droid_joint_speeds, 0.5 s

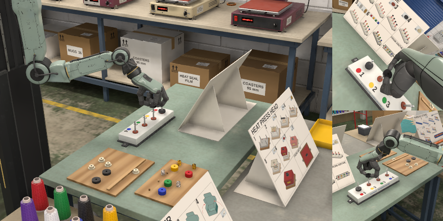R joints -37 -6 110 -11 -69 18, 458 265 93, 0 0 -100, 94 34 0, 15, tips 23 33 129, 23 79 130, 8 54 75, -14 51 68. Torso joints 836. Base. Camera 1587 -1248 988, -52 74 -43, 82 57 -2

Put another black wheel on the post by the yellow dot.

[0.01, -0.01, -0.07, 0.00, 0.08, 0.01, 1.00, 0.000, 0.000, 0.000, 0.000, 0.000, 0.000, 0.000, 0.000, 0.000, 0.000, 0.000, 0.000, 0.000, 0.000, 0.000, 0.000]
